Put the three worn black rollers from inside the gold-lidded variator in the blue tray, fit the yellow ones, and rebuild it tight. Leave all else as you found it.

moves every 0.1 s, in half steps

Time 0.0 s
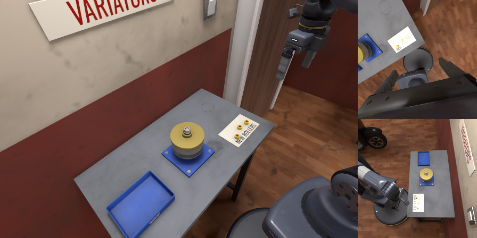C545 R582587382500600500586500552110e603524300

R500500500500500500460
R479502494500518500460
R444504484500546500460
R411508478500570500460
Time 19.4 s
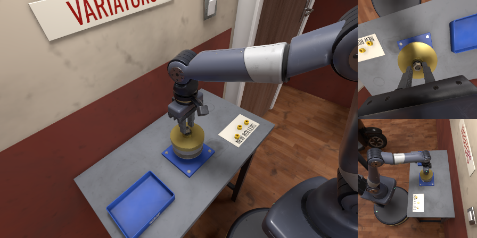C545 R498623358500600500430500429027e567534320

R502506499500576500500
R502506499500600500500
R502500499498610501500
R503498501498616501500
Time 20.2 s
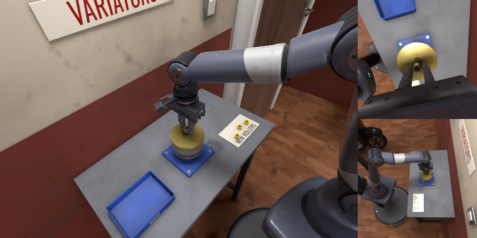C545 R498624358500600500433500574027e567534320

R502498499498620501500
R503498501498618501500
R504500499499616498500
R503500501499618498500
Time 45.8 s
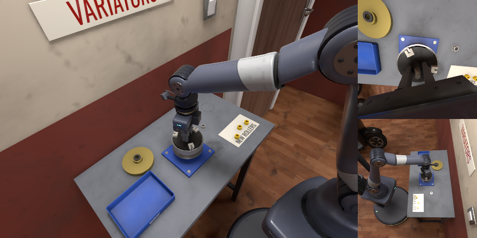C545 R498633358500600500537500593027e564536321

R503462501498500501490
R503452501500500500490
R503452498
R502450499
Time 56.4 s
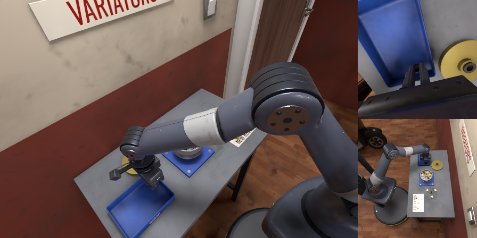C545 R466656324500600500429500570014e538553311

hold
hold
R500498500500498500510
R500496500500498500508
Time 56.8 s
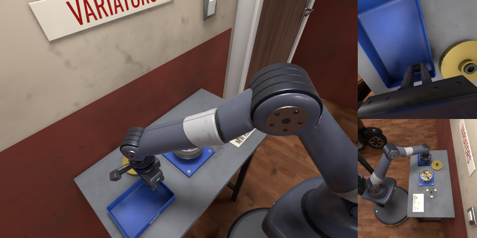C545 R465656325500600500428500570023e537553311

hold
hold
hold
hold
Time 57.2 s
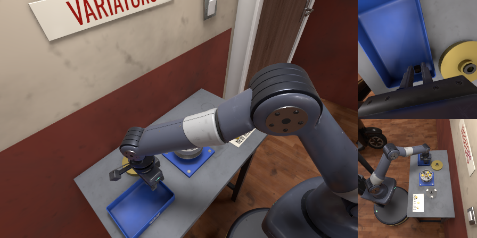C545 R465656324500600500428500570022e537553311

R503484501
R504466499
R507440503500496500500
R513424508500488500500
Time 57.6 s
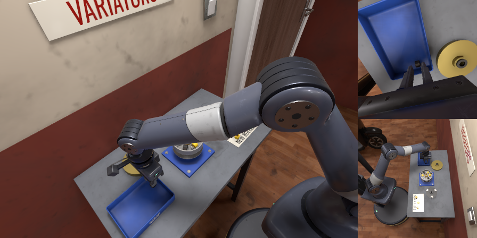C545 R466647325500600500427500568022e540551311

R532416527500478500500
R556418544500470500500
R571432556500466500500
R578442563500464500500
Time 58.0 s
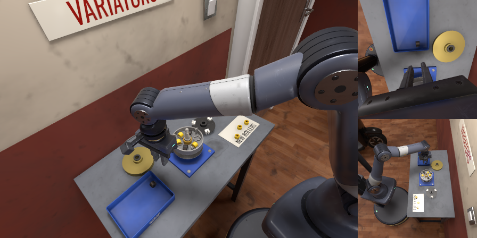C545 R476632333500600500415500553022e552541313

R582458568500464500500
R580470567500466500500
R568490555502472499500
R550508539502478499500
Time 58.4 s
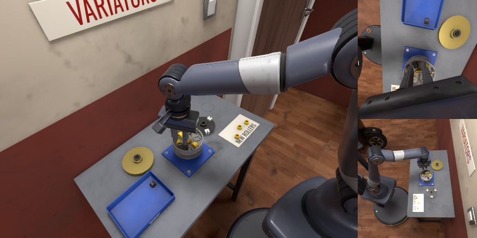C545 R493626348499600500404500528022e564535316

R529512522
hold
hold
hold
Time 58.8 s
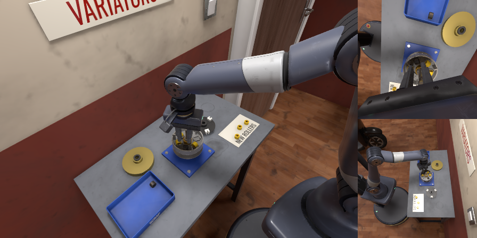C545 R495627350500600500403500525022e566534317

R498514501500498500500
R497526502
R498528504
R501522502
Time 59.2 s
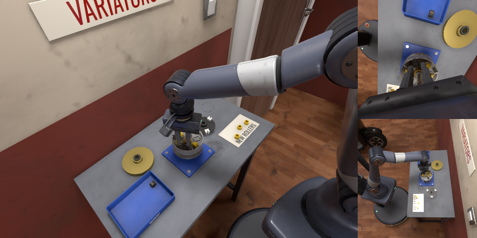C545 R495632350500600500403500524022e564535318

R506516498
R508512497
R506514498
R504518499
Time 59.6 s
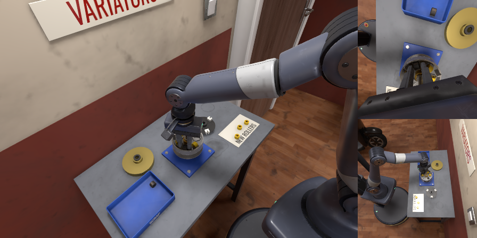C545 R495636350500600500403500524022e563536318

R504512499
hold
hold
R503498501500500500478
hold
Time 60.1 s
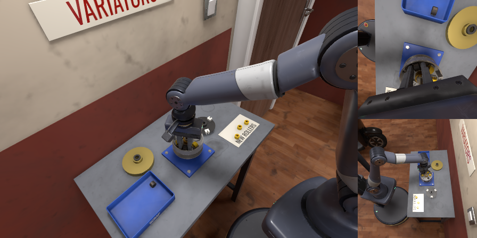C545 R496637350500600500403500524020e562536319

hold
hold
hold
hold
R501462502
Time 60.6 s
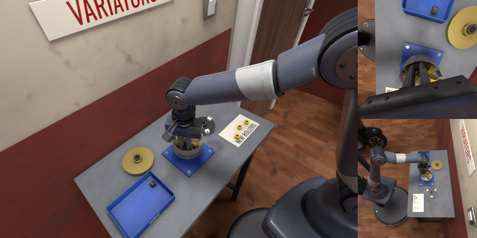C545 R496637350500600500403500524014e562536319

R499428496500504500500
R487430473500534500500
R468456445500566500500
R452492421500588500500
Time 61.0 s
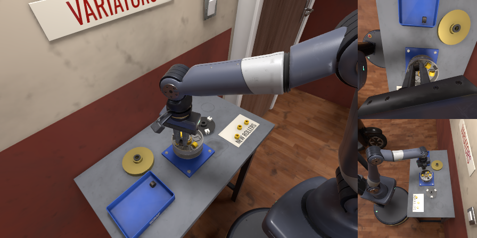C545 R492625344500600500412500547014e565534315

R441520405498604501500
R439546401498610501500
R442560409498610501500
R453578426498608501500
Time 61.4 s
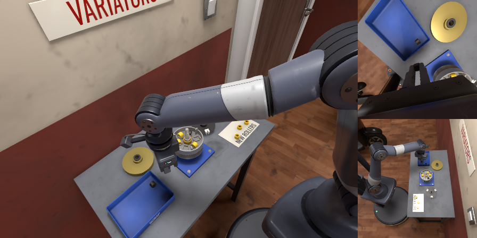C545 R479633324500600501472500596014e555539309

R466588446498598501500
R482588469498570501500
R496572491499534503500
R502552499499514503500
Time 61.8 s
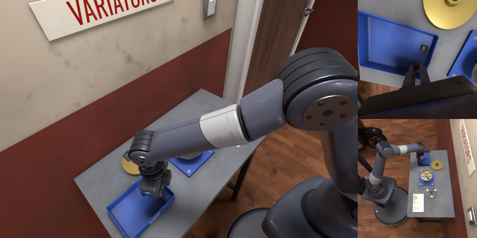C545 R474649316501600500521500598014e545546307

R503532501
R503514501
R503504501
hold
hold
